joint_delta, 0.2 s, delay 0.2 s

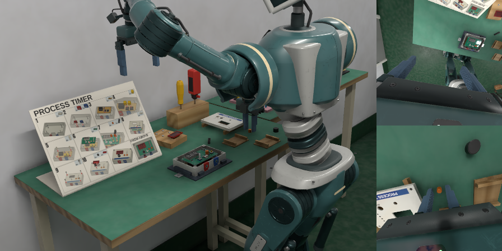R joints 53 55 -78 102 66 -76 137, 415 -274 20, -1 0 -100, -100 0 1, 30. L joints 1 121 25 113 129 -98 33, 322 345 438, 0 0 -100, 0 -100 0, 110. Torso joints 448. Base. Camera -752 1198 818, 67 -64 -38, -71 -71 -4

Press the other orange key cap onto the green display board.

R500498500498499501500470 B500500500
